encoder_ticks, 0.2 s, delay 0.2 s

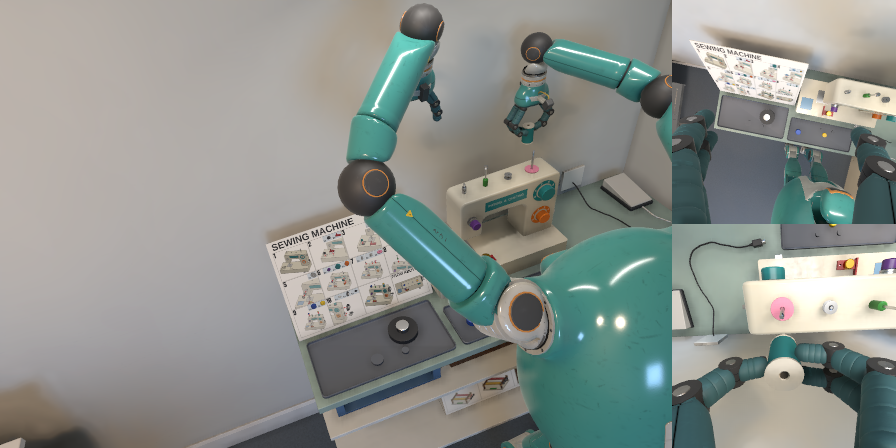R joints 112 49 -72 64 102 -105 -48, 560 -173 378, -1 0 -100, 0 100 0, 22, tips 0 -21 129, 12 17 130, -12 19 130. L joints 150 70 -91 83 -62 110 -36, 423 230 601, 27 6 -96, 14 -99 -2, 126, tips 0 75 145, 12 -74 147, -12 -74 147. Torso joints 472. Base. Camera -406 562 1136, 75 -12 -65, -30 -94 -17
3318,2605,1226,2776,3214,851,1499,22,0,-21,129,12,17,130,-12,19,130,3757,2841,1015,2988,1344,3302,1636,126,0,75,145,12,-74,147,-12,-74,147,472,0,0,2048

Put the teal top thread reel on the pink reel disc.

3316,2617,1230,2803,3216,851,1515,8,0,-15,126,12,14,129,-12,12,127,3757,2841,1015,2988,1345,3302,1636,126,0,75,145,12,-74,147,-12,-74,147,472,0,0,2048
